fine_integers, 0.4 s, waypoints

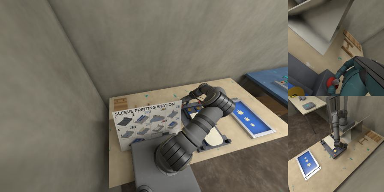R 389 -271 64, 0 0 -100, 19 98 0, 10, tips 15 23 91, 15 53 92, 5 37 54. Base. Camera 15 140 737, 62 -14 -77, -22 -98 0
38898,-27103,6367,2951,31247,34,979,1457,2281,9115,1485,5293,9198,530,3748,5419,0,0,0

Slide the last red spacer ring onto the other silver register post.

38872,-27127,5936,2962,31244,-2,994,1462,2179,9119,1497,5392,9199,530,3749,5409,74,70,-2
